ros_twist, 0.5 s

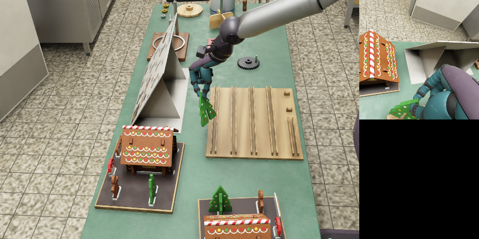R 606 -109 247, -3 25 -97, 78 -60 -18, 0, tips 16 37 124, 16 57 126, 6 44 66, -10 42 59, -22 40 53. Base. Camera 521 968 1058, 11 -76 -64, -99 -10 -6

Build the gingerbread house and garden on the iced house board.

twist: {linear: {x: 0.145, y: 0.159, z: 0.051}, angular: {x: -0.06, y: 0.08, z: -0.70}}
gripper: {position: 0.000}
thumb: {thumb_x: 0.000, thumb_y: 0.000, thumb_z: 0.000}
index: {index_x: 0.000, index_y: 0.000, index_z: 0.000}
middle: {middle_x: 0.000, middle_y: 0.000, middle_z: 0.000}
ring: {ring_x: 0.000, ring_y: 0.000, ring_z: 0.000}
little: {little_x: 0.000, little_y: 0.000, little_z: 0.000}
cmd_vel: {linear: {x: 0.000, y: 0.000}, angular: {z: 0.000}}
